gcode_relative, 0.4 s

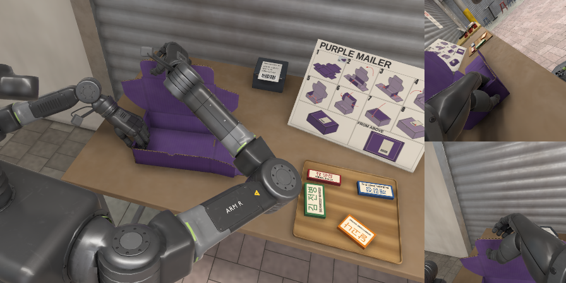R 584 11 1078, 25 73 -63, 94 -4 33, 40, tips 15 19 125, 21 74 125, 4 74 125, -12 75 121, -28 77 109. L 465 65 824, -2 -10 -99, -2 99 -10, 2, tips 17 -51 121, 19 -69 125, 4 -67 125, -12 -64 121, -27 -66 109. Base. Camera -135 -420 1651, 64 23 -74, 35 -94 1

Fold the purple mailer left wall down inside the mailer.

T1 G91 G1 X-0.2 Y-0.4 Z0.1 A0.0 B0.0 C0.0 S40.3
T2 G91 G1 X-0.9 Y-0.6 Z-5.6 A13.8 B1.8 C0.3 S0.0
